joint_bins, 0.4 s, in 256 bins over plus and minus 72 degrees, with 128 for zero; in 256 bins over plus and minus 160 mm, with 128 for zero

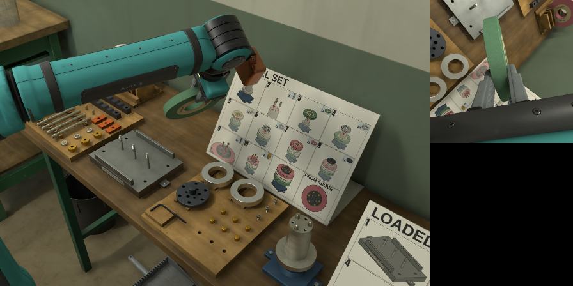R joints 37 -9 97 36 91 1, 539 -198 1115, 35 47 -81, 49 65 58, 20. Base. Camera -211 -608 1644, 70 34 -62, 44 -90 0

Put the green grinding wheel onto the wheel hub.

152 123 138 142 120 129 1 128 128 128
